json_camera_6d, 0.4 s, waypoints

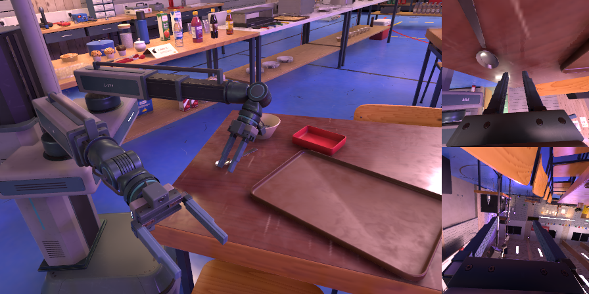R -34 160 461, 67 48 -57, 74 -37 56, 80. L 16 57 901, -43 90 -6, 73 30 -62, 30. Camera 1276, -6 -87 -49
{"right": {"position": [-0.034, 0.160, 0.461], "rotation": [-0.059, 0.795, 0.604, 0.741, -0.371, 0.560], "gripper": 0.080}, "left": {"position": [0.016, 0.057, 0.901], "rotation": [0.534, 0.311, 0.786, 0.727, 0.304, -0.615], "gripper": 0.030}}

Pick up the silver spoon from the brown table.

{"right": {"position": [-0.035, 0.160, 0.461], "rotation": [-0.059, 0.795, 0.604, 0.742, -0.371, 0.559], "gripper": 0.080}, "left": {"position": [0.043, 0.020, 0.970], "rotation": [0.622, 0.329, 0.711, 0.612, 0.362, -0.703], "gripper": 0.030}}
